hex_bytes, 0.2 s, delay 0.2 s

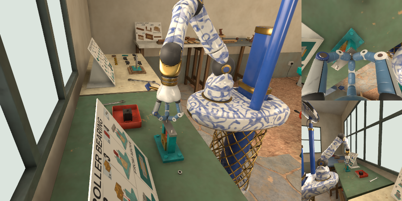R 73 392 603, 1 100 -1, 89 0 45, 8, tips 0 -11 132, 10 6 132, -11 6 132. Base. Camera 508, 1 46 89, 100 -2 0

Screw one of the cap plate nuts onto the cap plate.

7F87FD818800800800FFF800800800800800800800800800800800800
